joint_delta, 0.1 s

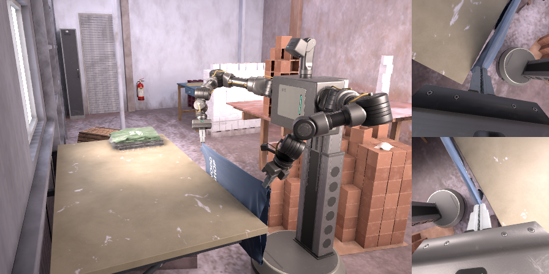R joints 105 59 -120 111 -43 13 -109, 507 -291 945, 15 49 -86, 96 -29 0, 2. L joints 107 64 -122 103 -47 21 -121, 512 367 945, 14 -49 -86, -96 -29 0, 3. Torso joints 736. Base. Camera 1190 1342 1467, -38 -88 -27, -92 40 0

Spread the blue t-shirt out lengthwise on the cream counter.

R477475498460510498489498 L472470498455516507487497 B500500500
